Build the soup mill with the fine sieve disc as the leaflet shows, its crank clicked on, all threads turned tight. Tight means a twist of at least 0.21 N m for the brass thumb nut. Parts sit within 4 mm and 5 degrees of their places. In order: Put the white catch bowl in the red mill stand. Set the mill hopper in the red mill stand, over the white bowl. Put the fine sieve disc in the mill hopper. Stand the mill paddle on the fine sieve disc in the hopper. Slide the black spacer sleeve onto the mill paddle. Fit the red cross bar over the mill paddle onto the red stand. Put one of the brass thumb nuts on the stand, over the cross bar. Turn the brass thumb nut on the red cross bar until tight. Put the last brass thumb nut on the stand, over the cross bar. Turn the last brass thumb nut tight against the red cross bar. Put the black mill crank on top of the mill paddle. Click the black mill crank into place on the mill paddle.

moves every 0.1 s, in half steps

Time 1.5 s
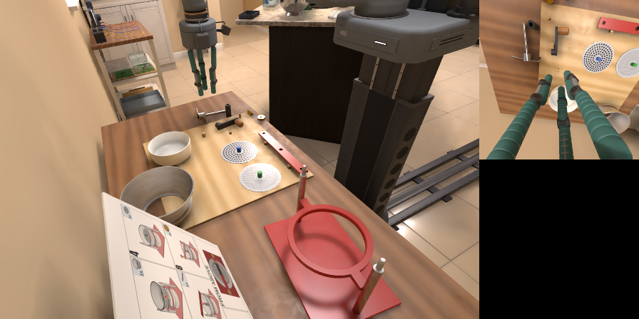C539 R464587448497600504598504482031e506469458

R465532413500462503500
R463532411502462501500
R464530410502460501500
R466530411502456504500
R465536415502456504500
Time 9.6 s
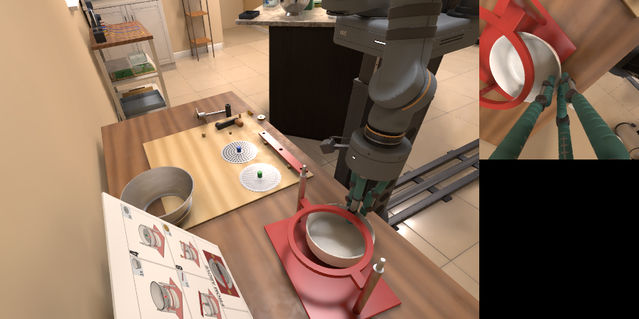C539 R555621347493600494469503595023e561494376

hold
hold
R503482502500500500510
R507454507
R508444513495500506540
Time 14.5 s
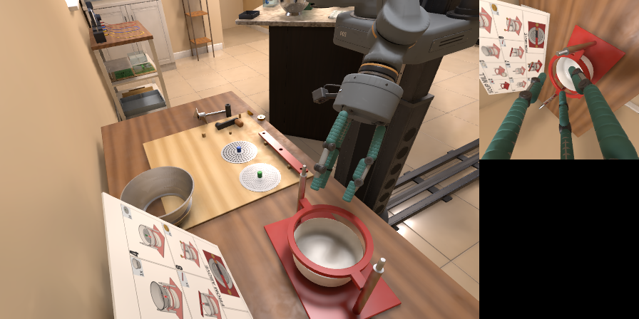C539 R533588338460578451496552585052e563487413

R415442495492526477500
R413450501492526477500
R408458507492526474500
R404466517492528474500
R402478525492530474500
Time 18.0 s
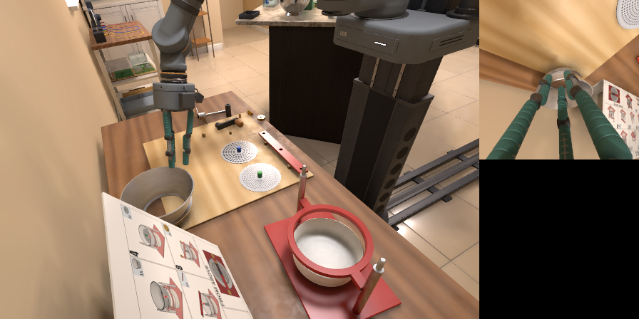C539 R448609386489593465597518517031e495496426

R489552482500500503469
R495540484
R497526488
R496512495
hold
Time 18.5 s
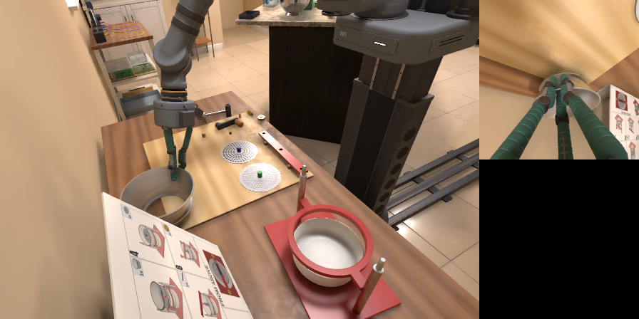C539 R447616382488593465597519517008e494505423

hold
hold
hold
R503470502
R511438505
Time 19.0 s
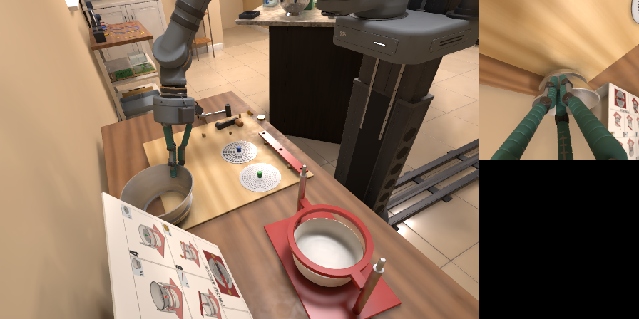C539 R447613383488593465597519517006e494503423

R533420512500502500500
R559418521497504500500
R574424527497504500500
R583434526497504500500
R586440518
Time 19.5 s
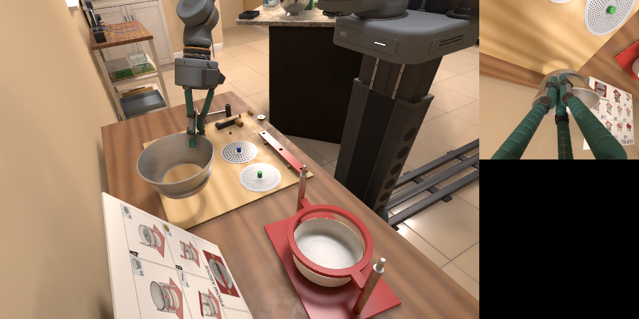C539 R465593389485592465597521513006e505477426

R588438512498502499500
R588436502497504498500
R586434493496504499500
R585436485497502500500
R582434476497502500500
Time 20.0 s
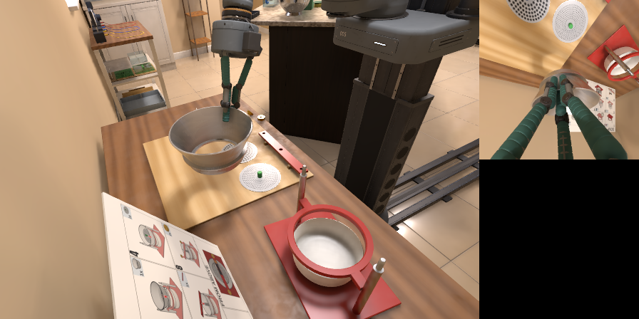C539 R488576388483592465597521509006e526458427

R582434466497504498500
R579436459497504498500
R577436452
R575438448497502500500
R577446442496504502500
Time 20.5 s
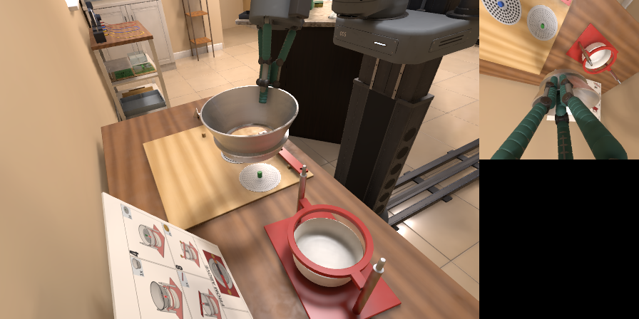C539 R509560376482592465598521505006e552449427

R579458436496506502500
R581476433496504499500
R579492432494504501500e562496459
R575516434496504502500e550502445
R569530439496504502500e533510440
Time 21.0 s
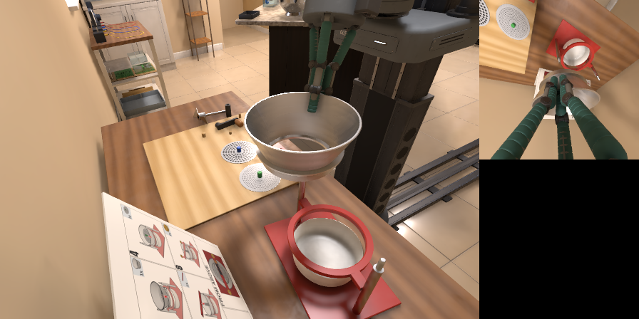C539 R531560358480591464598521500006e571447416

R547528455e513510458
R525518476497502500500e497506480
R512510487e487504491
R509508487e480504493
R513508482497500500500e472504494
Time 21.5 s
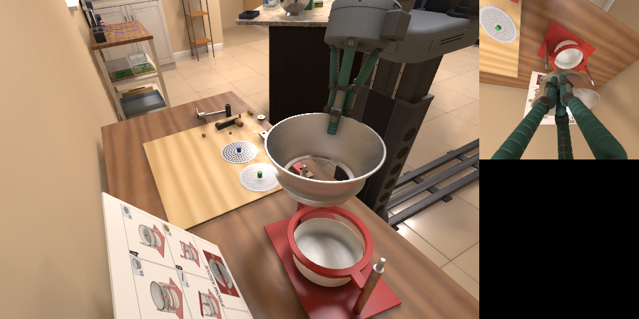C539 R537566352479591464598522498006e570450407

R513510485e470506498
R513510489497500500500e475508497
R515514486e480512490
R521528478497502500500e482522474
R526540472
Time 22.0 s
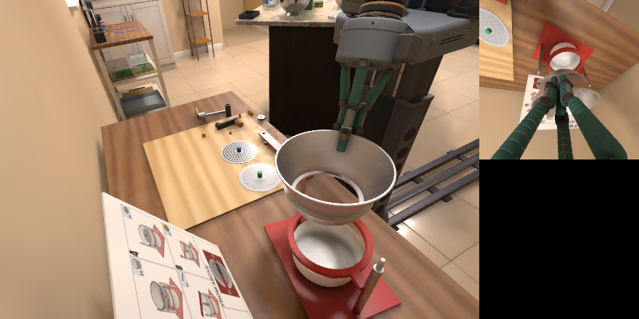C539 R542574347478591464597522496006e564453402

R527546473497500500500
R522550479497502500500
R514550488
R506530495
R501506498
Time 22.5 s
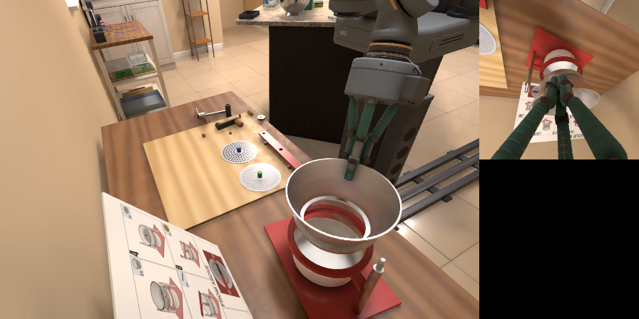C539 R546586343478591464597522495006e563464391

hold
hold
R501498498496500502500
hold
R500496500
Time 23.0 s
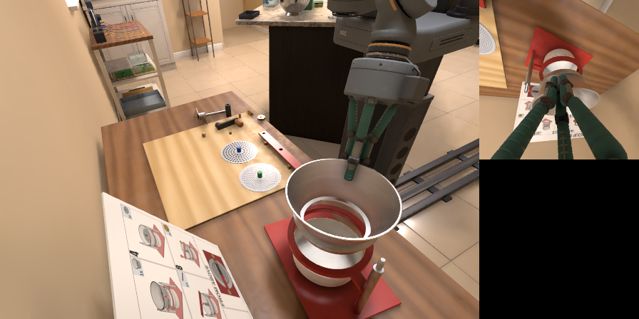C539 R546586343478590463597522495006e563464392

hold
hold
hold
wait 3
R500494500
hold
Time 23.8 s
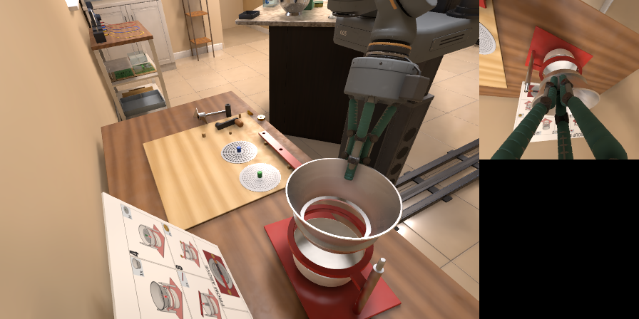C539 R546586343478590463597522495006e563464392

hold
hold
R498512496
R496530495
R495534496
R495528496
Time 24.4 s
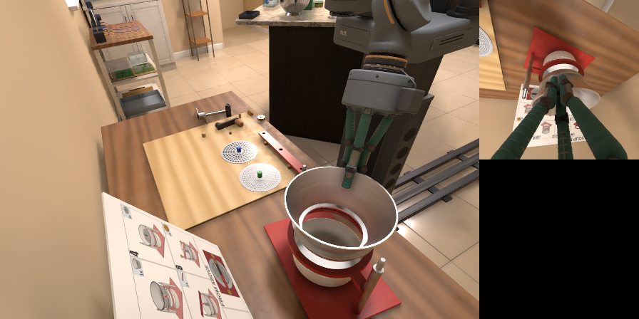C539 R545591342478590463597522495006e562469389

R497520498
R500512500
R500512500
R500516500
R500520500
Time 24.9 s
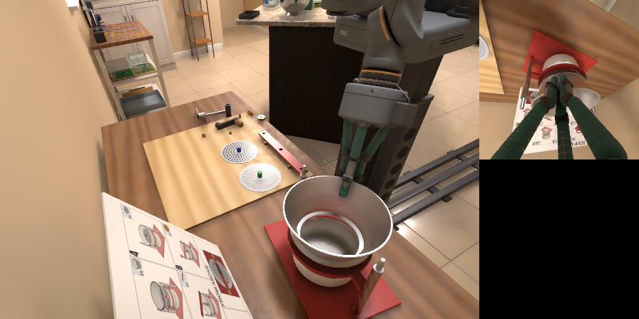C539 R545597342477590462597522495006e562474387

R498524499
R497520498504500498500
hold
R496508495
hold
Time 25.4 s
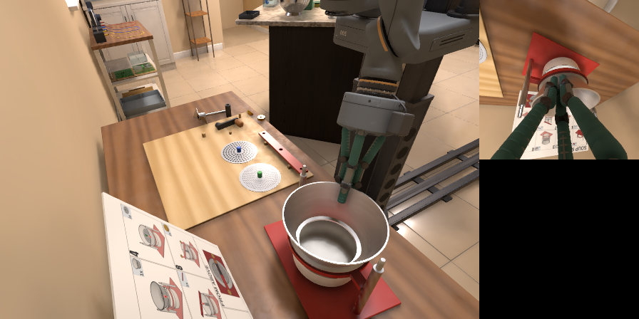C539 R545601342478591464598522495006e561477386

R497498500500500500519
hold
R500500497
hold
hold
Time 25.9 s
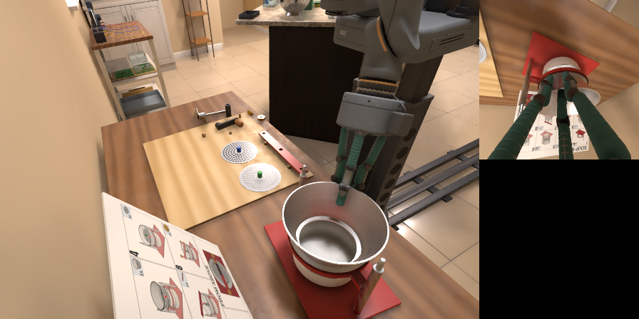C539 R545600342478591464598521495025e561477386

hold
R500496503
R506476512
R511456518
R509466514e506474529
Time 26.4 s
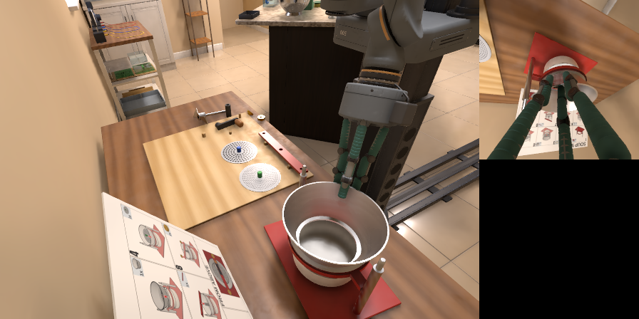C539 R546595344478590463598521495025e562472389

Re498498526
Re495510524
Re493512530
R503500500e496512526
R503500500498500499500e495512524
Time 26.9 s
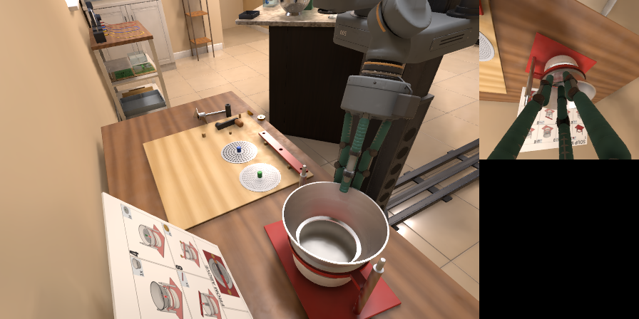C539 R546594345478590464597522495025e561473396

R501500498e495512524
Re495512524
Re494514525
Re494512525
R500500500
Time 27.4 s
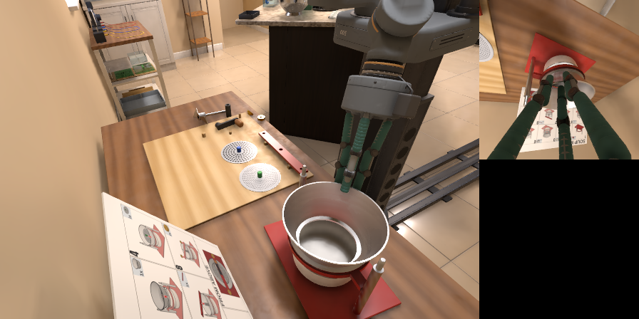C539 R546594345478590463597522495025e560477402

hold
hold
R500500500
hold
R501494506501502498508
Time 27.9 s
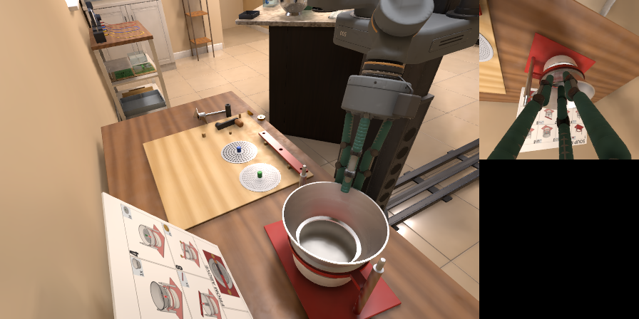C539 R546594345478590463597522495025e560477403

R504478525502506494500
R505466548505512489500
R494480572509516487500
R483504589509518487500
R470520592511520485500
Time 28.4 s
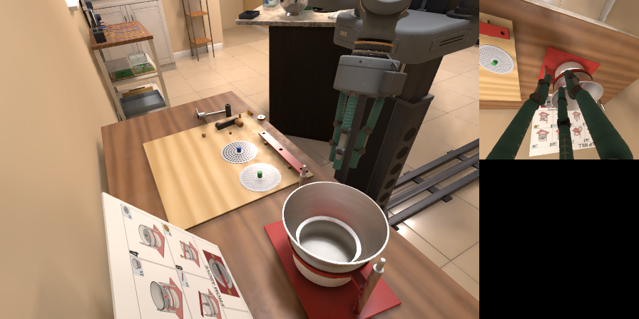C539 R545590359483594470598513484033e557468410

R461524591512520487500
R452526584512520487500
R444528573512520487500
R435526562514520488500e443518528
R428526552513520489500
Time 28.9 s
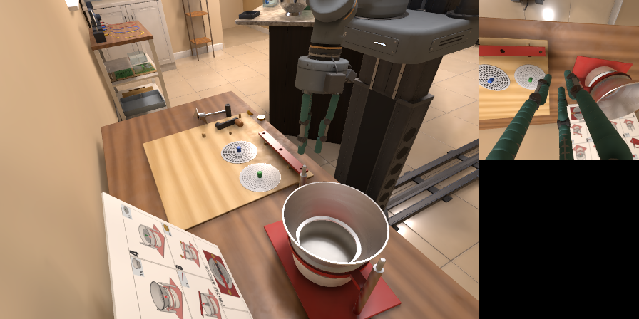C539 R532596380489598482595505468033e545469415

R415528552515522486500e418518497
R396532548515524486500e402526488
R393538536515524486500
R412540523513520489500
R446542513509516494500
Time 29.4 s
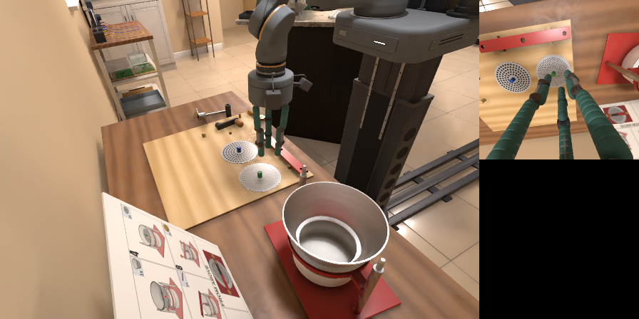C539 R509605390499600497587500450033e524477414

R478544506507512497500
R493530503504506501500
hold
hold
R500498500
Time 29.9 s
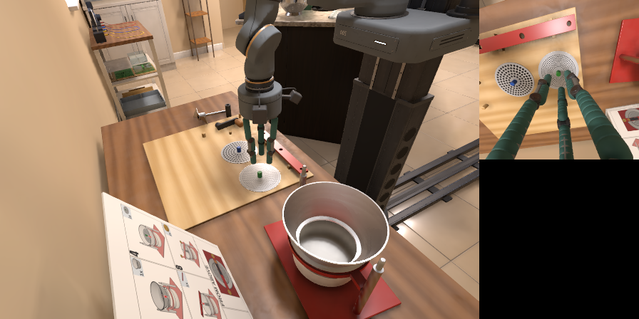C539 R506611391500600500584500445033e520483411

hold
hold
hold
hold
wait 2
R500502500
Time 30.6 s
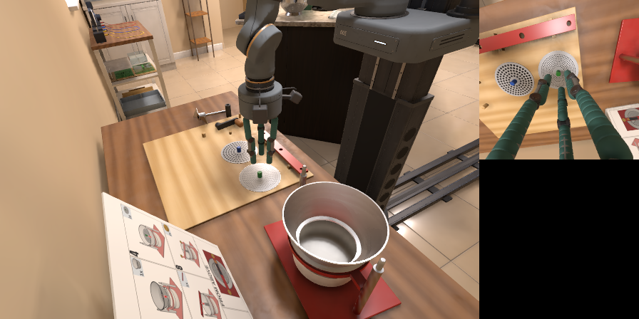C539 R506611391499600500584500445033e520483411

hold
hold
hold
R496524502
R492546501501500498500
R491556499
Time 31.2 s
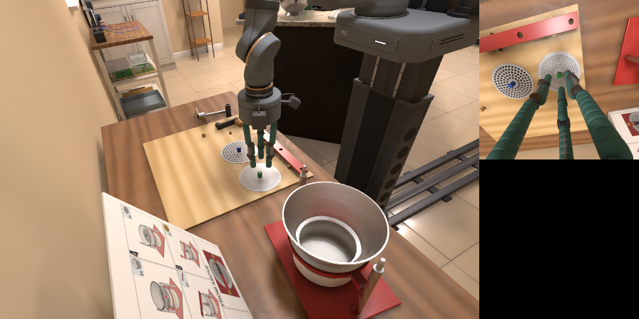C539 R505616391500600501584500446033e518488409

R496552499500500500467
R499540502
R499526502
R500514500
hold
